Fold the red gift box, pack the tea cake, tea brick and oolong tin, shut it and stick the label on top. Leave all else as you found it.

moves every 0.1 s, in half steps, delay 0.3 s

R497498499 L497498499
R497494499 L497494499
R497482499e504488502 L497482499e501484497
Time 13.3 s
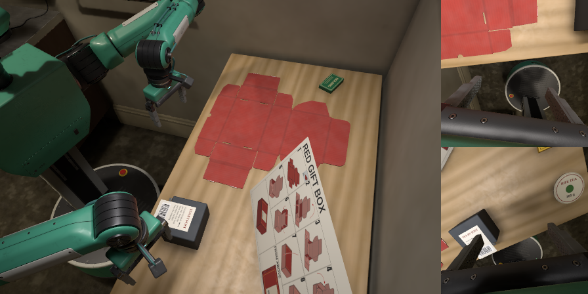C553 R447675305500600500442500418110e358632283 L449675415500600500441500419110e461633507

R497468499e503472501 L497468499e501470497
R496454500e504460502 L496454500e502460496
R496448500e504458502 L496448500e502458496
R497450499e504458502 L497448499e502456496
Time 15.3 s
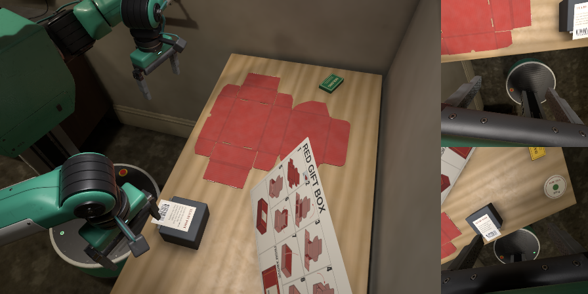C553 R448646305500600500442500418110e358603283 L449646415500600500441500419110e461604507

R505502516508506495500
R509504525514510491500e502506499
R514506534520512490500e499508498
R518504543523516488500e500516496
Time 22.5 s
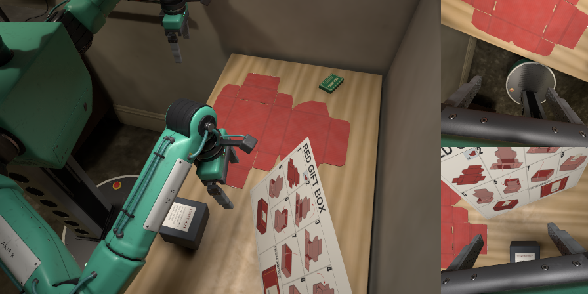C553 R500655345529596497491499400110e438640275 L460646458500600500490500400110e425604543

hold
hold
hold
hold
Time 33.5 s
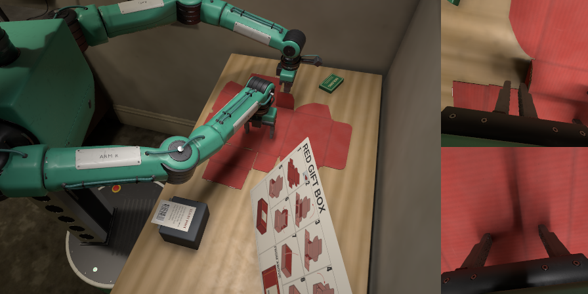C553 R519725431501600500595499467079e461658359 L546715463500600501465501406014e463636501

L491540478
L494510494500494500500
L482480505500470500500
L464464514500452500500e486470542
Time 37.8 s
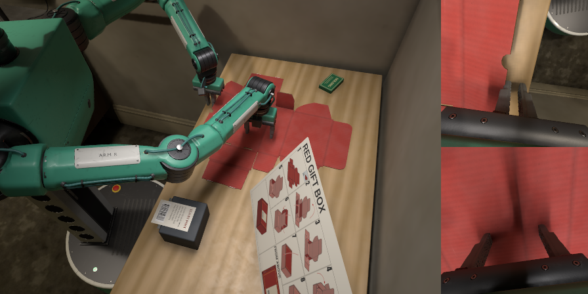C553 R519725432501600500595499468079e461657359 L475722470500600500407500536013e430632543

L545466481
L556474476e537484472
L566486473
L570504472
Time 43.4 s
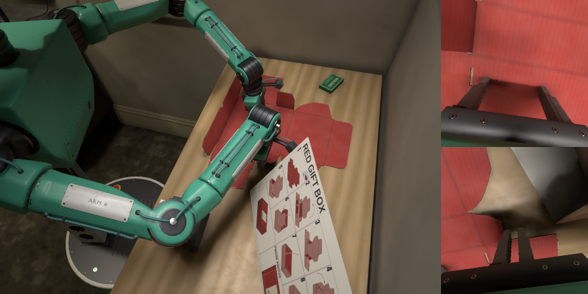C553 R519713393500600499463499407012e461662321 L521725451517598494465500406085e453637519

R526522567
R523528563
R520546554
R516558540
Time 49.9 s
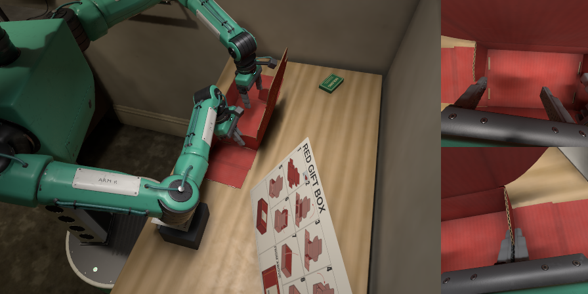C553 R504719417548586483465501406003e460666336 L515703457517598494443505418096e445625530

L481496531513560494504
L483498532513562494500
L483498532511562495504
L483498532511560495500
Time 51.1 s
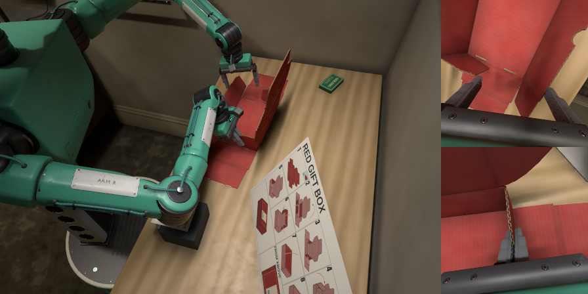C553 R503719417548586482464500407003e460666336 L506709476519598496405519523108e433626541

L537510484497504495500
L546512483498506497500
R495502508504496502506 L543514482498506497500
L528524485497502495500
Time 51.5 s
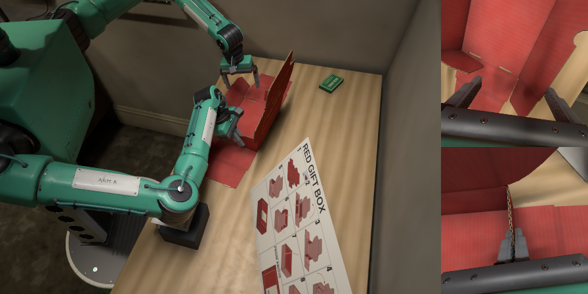C553 R503719416548586481463499407004e460667336 L509709476518598496405519525108e435626539

R495502510504494502506 L511536488
R495500510504494502500 L504528488
R496500505501496502506 L503512493497496495490
R497500499501498502500 L504498495
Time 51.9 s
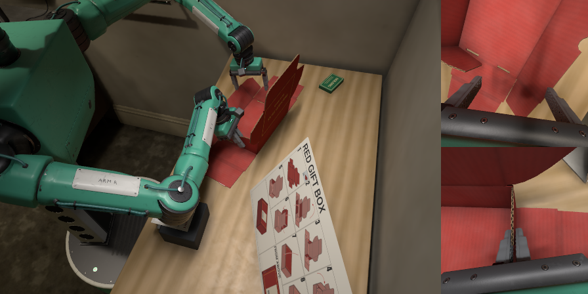C553 R504720416547586480462499407007e460667336 L515713475517598496406518531108e439629536

L507494496
L507496496
hold
hold
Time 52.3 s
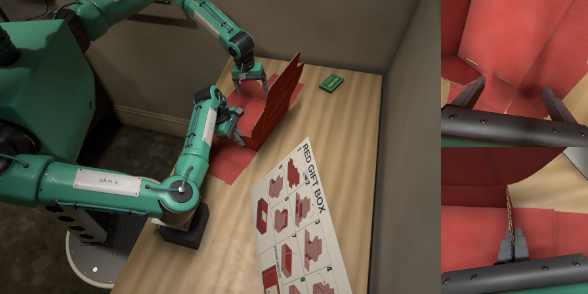C553 R503719417547586483465501407003e460667335 L517715474519598494406520529097e440630535

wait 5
L497498499
hold
hold
hold
L499470498e499484503
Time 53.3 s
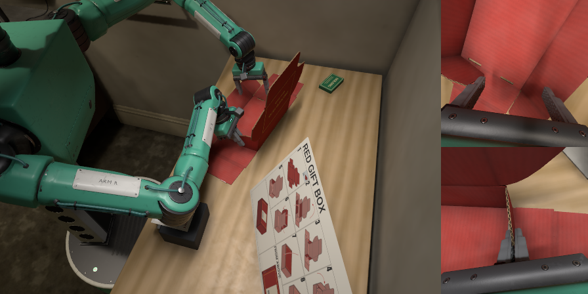C553 R503719417547586483465501406003e460667335 L517715473519598494406520529097e440630535

L498442501499502498513e493474507
Re499498503 L502430518499516498500e485474514
L505440530500528500500
L505462523500520500500
L503486508500508500500
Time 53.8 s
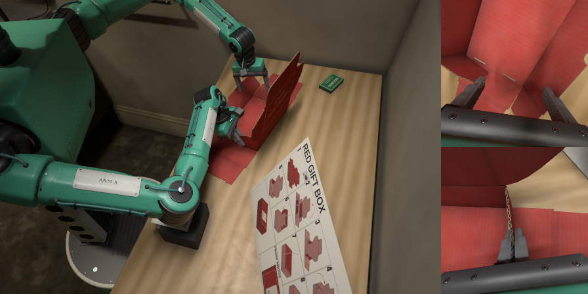C553 R503719417547587483465501406003e460666335 L517708474520598493407521530110e438625537

hold
hold
hold
hold
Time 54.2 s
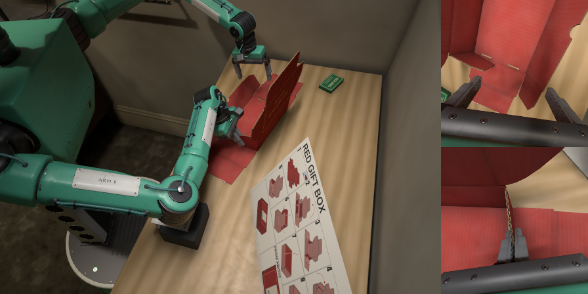C553 R503719417547586483465501406003e460666335 L518701479519598491412521542110e436624539

L475504509493504485476
L454508517486510474460
L442510525481512467463
L446510523480514465461
L448512519480514468500
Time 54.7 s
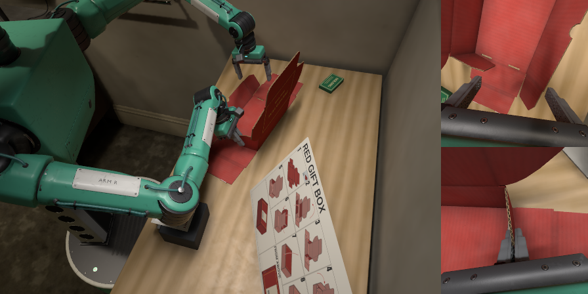C553 R503719417547586483465501406003e460666335 L514703480528595486416531543078e427626545

L455514514482512471491
L479528501489508479500
L509542487495504489497
L526550477498502497500
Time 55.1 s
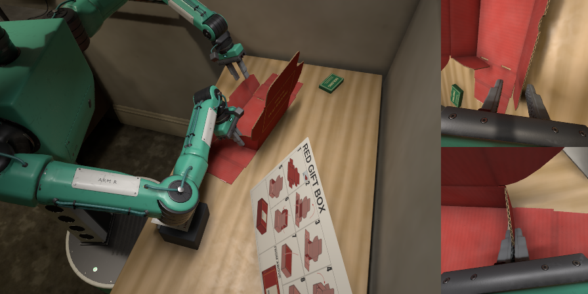C553 R503719417547586483465501406003e460666335 L504705484545584471429554545033e406630556

L527546478500500500470e550510478
L515526486500500500500e531508485
L504506495e513500494
Le507502496
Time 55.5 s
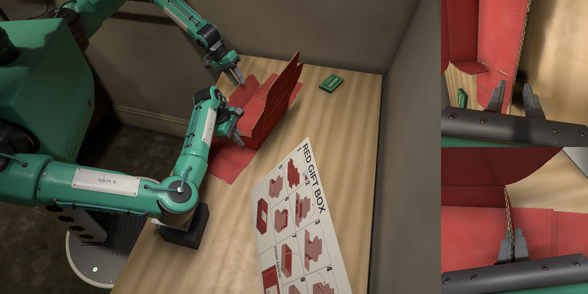C553 R503720417547586483465501406003e460666335 L506714482550579466434561545020e412633553

hold
hold
R497500499
hold
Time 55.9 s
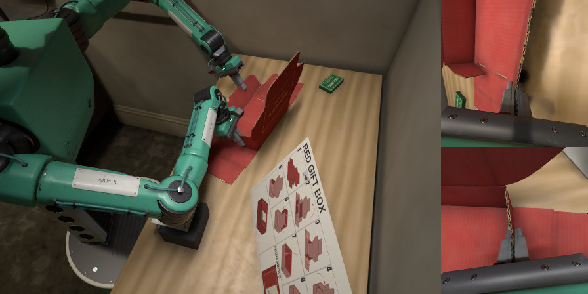C553 R503720417547586483465501406003e460666335 L508716481551579466435561544003e413634553

hold
L495498492512496519500
L491494486521492534500
L487494482526488541500
L484496482524486542500
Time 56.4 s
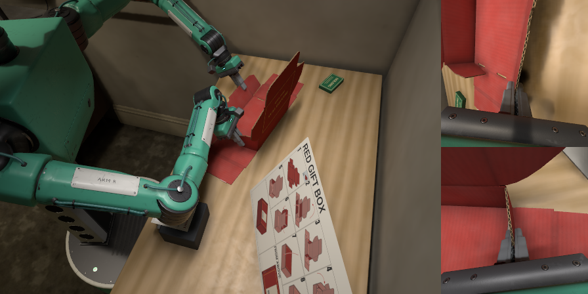C553 R503720417547586483465501406003e460666335 L507716481548582468432557546003e415633552

L483498485525486543500
L485500484523488544500
L486502485523488544500e578486439
L488504484523488544500e578490432
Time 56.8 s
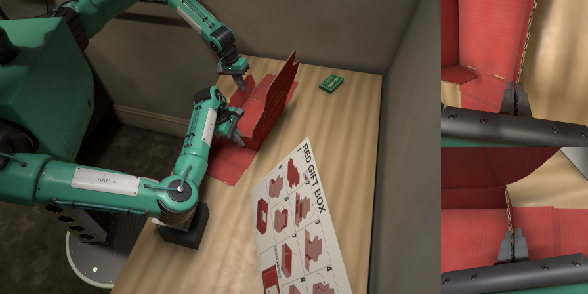C553 R503720417547586482464500407003e460666336 L505714477519598490414522547003e428630544

L490506485521490544500e572496431
L493508485521492544500
L497508488519494542500
R497500499500500500506 L502510489516496537500
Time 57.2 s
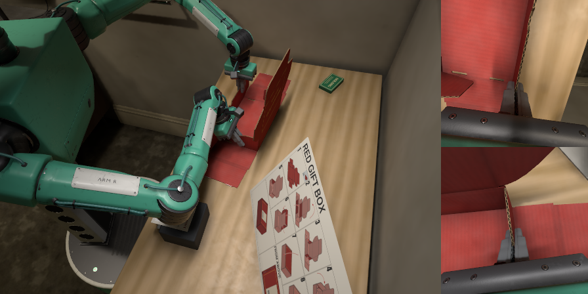C553 R503720417547586483464501407003e460666336 L505713475488599505410487541003e443627532

L500508493510498520500
L495506496502500503500
L487504501495500484500
L481504503489500471500
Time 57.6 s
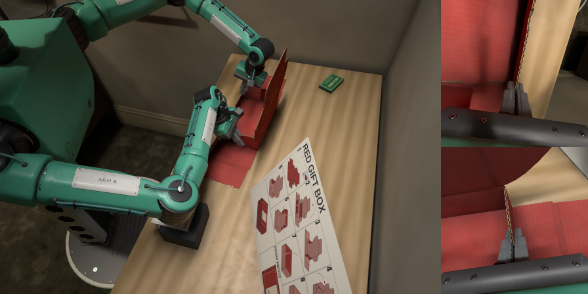C553 R503720417547586483464501407003e460666336 L506714474467593514414464537003e454629519

L477504505486500466500
L477504505486500466500
L479504504486500466500e447500555
L481504503485500469527e448498549
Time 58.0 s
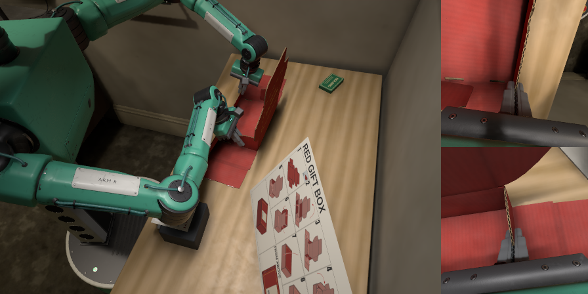C553 R503720417547586483464501407002e460666336 L503713475488599506409487539003e446627529

L487504501491500482500e468506528
Le491506508
hold
R501498497
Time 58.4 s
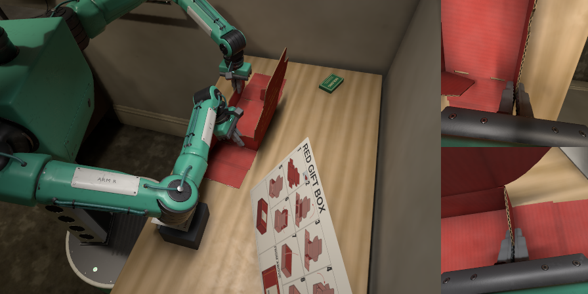C553 R503720417547586482464501407002e460666335 L500714475507600498408507539028e435627539

hold
hold
hold
hold
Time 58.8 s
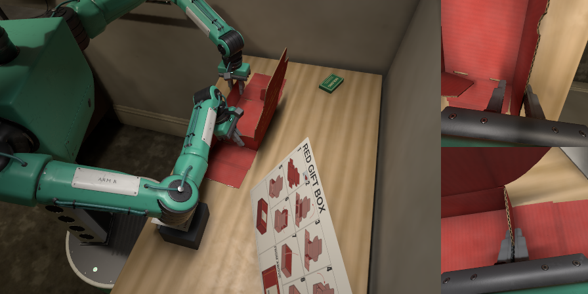C553 R503720417547587483464501407002e460666336 L501714475506600498408507539030e435627539

Re503510505 L504492502497494495527e493510507
L510486505495488489540
L513482506497486488540
L513482506497486488540
L513486506495486489540
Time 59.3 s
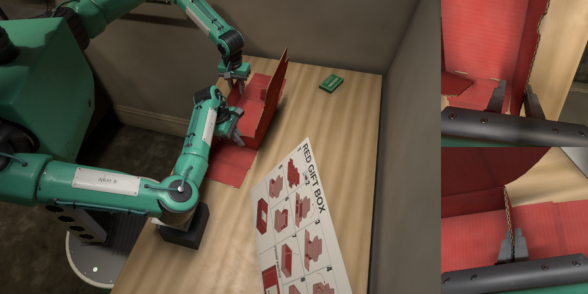C553 R503720417547586483464501407002e460667335 L501714476509600497407510536040e433628541

L515486505495486489500
L519492497
L525498491
R499500498 L528502485
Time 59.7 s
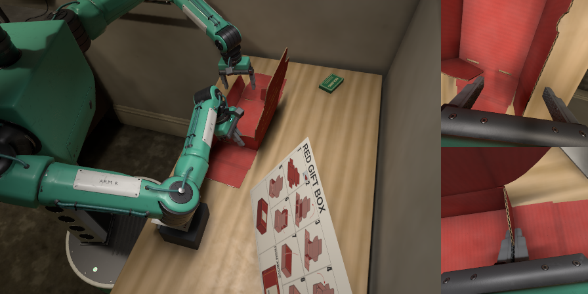C553 R503720417547587483465501407002e460667335 L505710477518598495405519526110e431628543

L525506484
L514520491
L505532497
L499524498
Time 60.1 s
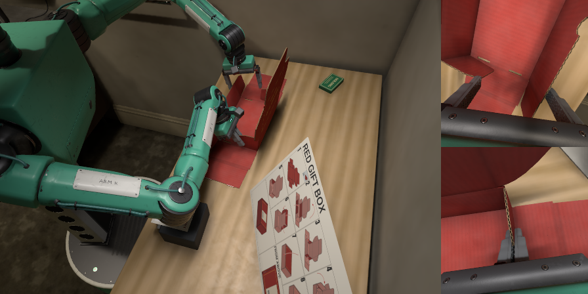C553 R503720417547586483464501407002e460667335 L511711475520598495405520524110e435629539

L496518500501498502487
L502512499
L506510498
L505506497
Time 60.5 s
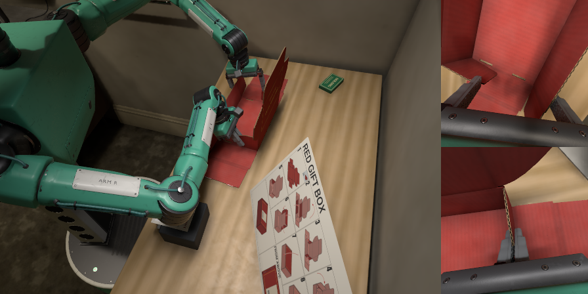C553 R503720417548586482464500407003e460667336 L512713475522597494405523523109e435630539

hold
hold
L499506498502500503495
L501508497
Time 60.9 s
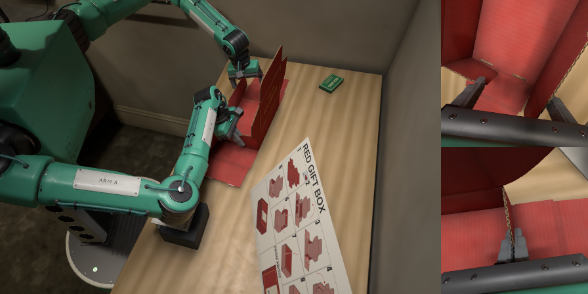C553 R503720417548586482464500407002e460667336 L514714475522597495405523523097e436631538

hold
hold
hold
hold
hold
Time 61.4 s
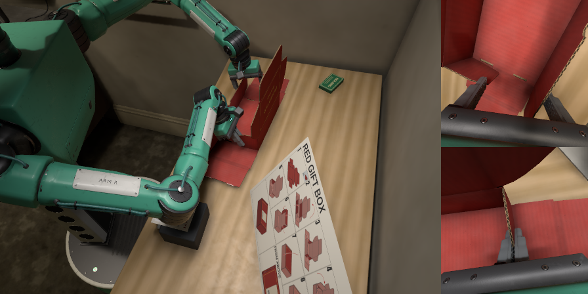C553 R503720417547586482464500407002e460667336 L514714475522597495405523523092e437631538

R499492498501500502510
R499486498501500502519
R497484499
R499478498503500501500
R505438497506504510500
R505404497508506521500e516456499 L497506499500500504500
R484416501500484526500
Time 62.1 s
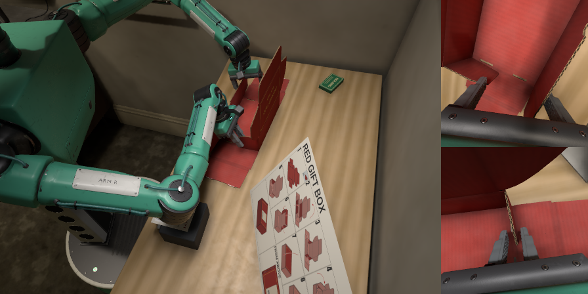C553 R503717417547587482465500407021e461666335 L514714475522597495405523523092e437631538

R459454507491458523497
R444486509486444519500
R440502510485440517500
R440508507484438515500
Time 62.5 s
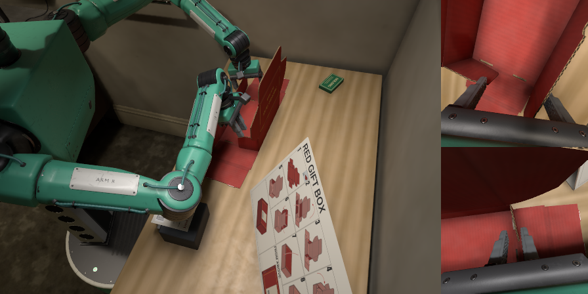C553 R500701418535593487477495403018e464658334 L514714475522597495405523523092e437631538

R442510509484436512500e504484495
R442510509485436514500
R442510509484438515497
R442510509484438515500
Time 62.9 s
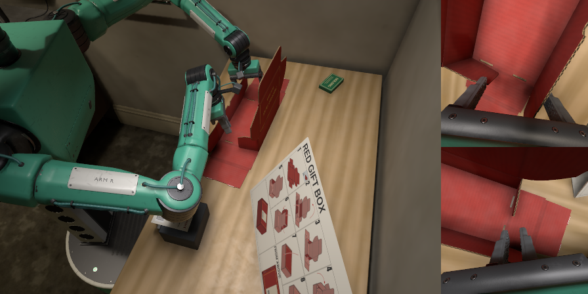C553 R489702419531595490518484403018e464656332 L514714475522597495405523523092e437631538

R442510509484436515500
R439516508484436515500
R440530507485442514500
R457564503489456509500e496518512
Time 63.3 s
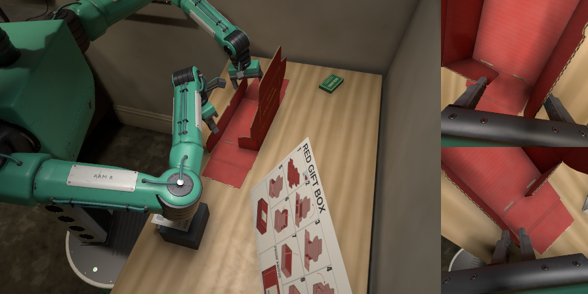C553 R476704421526596492562477425015e465654333 L514714475522597495405523523092e437630538

R480592494493472507511e492530503
R512574474496486505500
R537538458502496506524
R544510465506500510500
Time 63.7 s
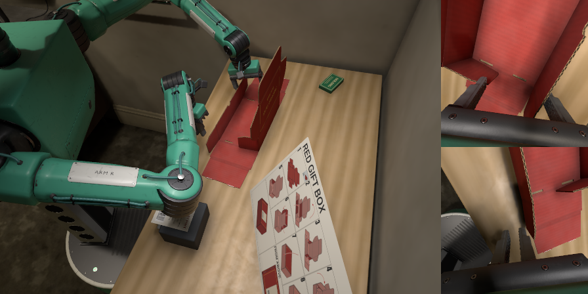C553 R465717422521597491588477459027e464657335 L514714475522597495405523523092e437631538

R542498488509502514528
R544490513510502520500
R547486529511500524508
R548482546509500518500 L496508500
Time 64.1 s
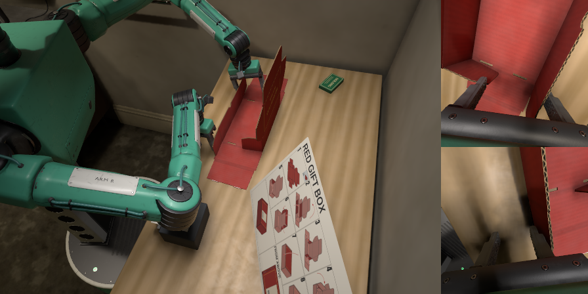C553 R473722416516599493590483460061e463658328 L514714474522597495405523523092e437631538

R543480560506500510491
R529478569
R517476568500498500475
R506478546
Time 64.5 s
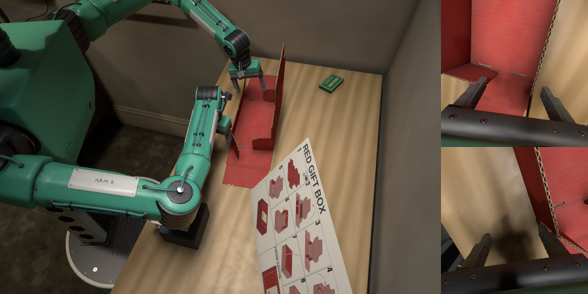C553 R483720424501600499591499459076e464658336 L514714475522597495405523523092e437631538

R499484524
Re501492509
R497496499
hold
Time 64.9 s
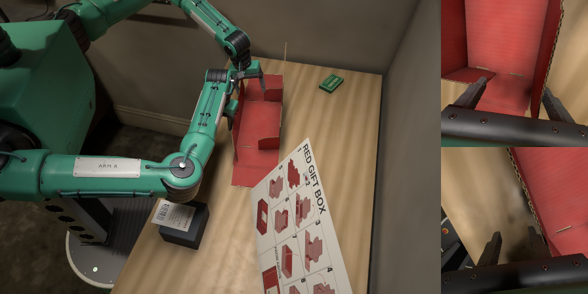C553 R486715437500600500591500459045e464656347 L514714475522597495405522523092e437631538

hold
R499498498502502499466
hold
R499500498500500500500
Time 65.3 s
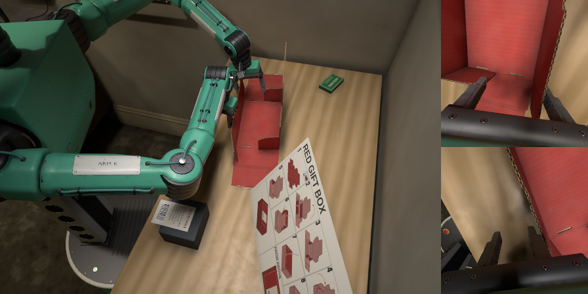C553 R486715437500600500591500460045e464655347 L514714475522597495405522523092e437631538

hold
R500492496500500500525
R504452481500504500500
R511418458500510500523
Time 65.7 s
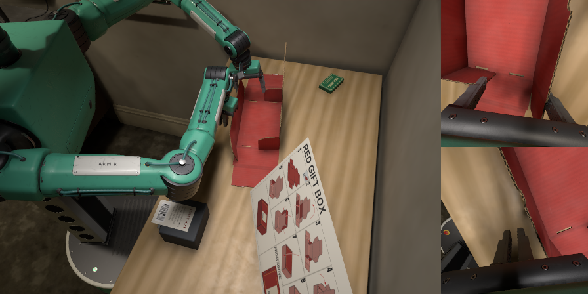C553 R486715437500600500591500459011e464655347 L514714475522597495405522523092e437631538

R511434420500530500500
R508474389500554500495e499494397
R505498376500566500500
R505504376500568500494
